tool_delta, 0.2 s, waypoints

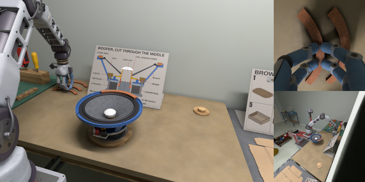R -402 467 942, 0 100 0, 26 0 97, 1, tips 18 -7 146, 18 10 145, -18 10 145, -18 -10 145. Base. Camera 488, 2 45 89, 100 -5 0

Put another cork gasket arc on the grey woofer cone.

R500500488500500500499t500507497i500490495m500489495r500510495 B500500500
